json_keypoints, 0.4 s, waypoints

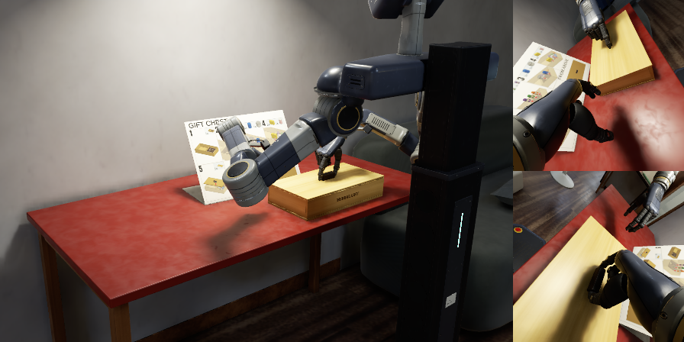R 393 -92 856, 4 -4 -100, -1 100 -4, 33, tips 15 19 124, 15 89 127, 6 45 63, -10 43 56, -22 41 51. L 420 202 877, 2 -6 -100, -33 94 -6, 82, tips 15 2 124, 24 -95 125, 7 -95 125, -10 -40 66, -21 -39 59. Base. Camera -851 1201 1452, 75 -58 -31, -61 -79 0
{"right": {"points": [388.2, -87.9, 976.1, 393.5, -118.7, 857.3, 393.1, -66.2, 855.3], "thumb": [14.5, 19.2, 124.2], "index": [14.7, 88.8, 126.6], "middle": [6.1, 44.7, 63.0], "ring": [-9.9, 43.1, 55.6], "little": [-21.7, 41.4, 51.0]}, "left": {"points": [417.3, 209.1, 996.8, 402.9, 250.3, 873.9, 436.5, 154.2, 880.1], "thumb": [14.9, 1.8, 124.5], "index": [24.1, -94.9, 125.5], "middle": [6.6, -95.3, 125.1], "ring": [-10.0, -39.8, 66.0], "little": [-21.1, -39.4, 59.3]}, "base": [0.0, 0.0, 0.000]}

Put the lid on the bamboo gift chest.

{"right": {"points": [390.0, -86.3, 974.1, 394.7, -109.9, 855.0, 394.4, -71.9, 853.5], "thumb": [15.2, 32.7, 121.3], "index": [15.9, 75.3, 126.7], "middle": [6.1, 44.7, 62.9], "ring": [-10.2, 42.5, 55.9], "little": [-21.2, 41.2, 51.8]}, "left": {"points": [417.5, 208.6, 996.2, 403.0, 250.0, 873.3, 436.8, 153.4, 879.5], "thumb": [14.8, 2.4, 124.4], "index": [24.0, -95.1, 125.5], "middle": [6.6, -95.5, 125.1], "ring": [-10.0, -39.9, 66.1], "little": [-20.9, -39.5, 59.3]}, "base": [-0.1, -0.2, 0.001]}
